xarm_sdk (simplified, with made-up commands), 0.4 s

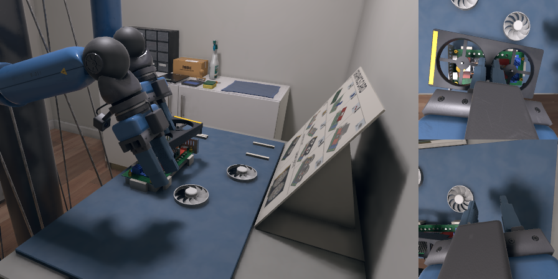R 498 -161 969, 47 6 -88, 13 -99 0, 43. L 398 19 976, 49 -6 -87, -13 -99 -1, 14. Base. Camera 738 -577 1253, -32 86 -41, 93 37 6
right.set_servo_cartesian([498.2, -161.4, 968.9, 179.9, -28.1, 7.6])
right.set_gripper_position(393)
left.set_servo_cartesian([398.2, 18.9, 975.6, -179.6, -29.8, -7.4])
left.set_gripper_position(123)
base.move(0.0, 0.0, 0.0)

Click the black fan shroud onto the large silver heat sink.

right.set_servo_cartesian([498.2, -161.5, 968.9, 179.9, -28.1, 7.6])
left.set_servo_cartesian([386.8, 3.2, 948.3, -180.3, -29.1, 0.0])
left.set_gripper_position(0)
base.move(0.1, 0.0, 0.0)
